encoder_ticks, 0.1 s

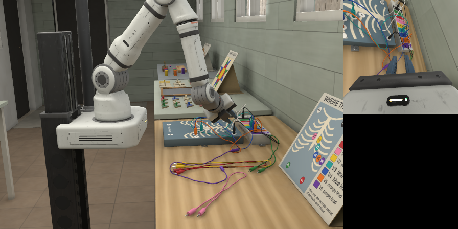R joints 21 35 132 97 54 -34, 526 15 942, 49 67 -56, 77 -5 63, 21. Torso joints 542. Base. Camera 410 -1461 1312, -8 97 -23, 100 7 -3
2282,2445,3552,3152,2658,1662,21,542,0,0,2048

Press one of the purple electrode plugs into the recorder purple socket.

2299,2443,3593,3219,2651,1780,21,542,0,0,2048
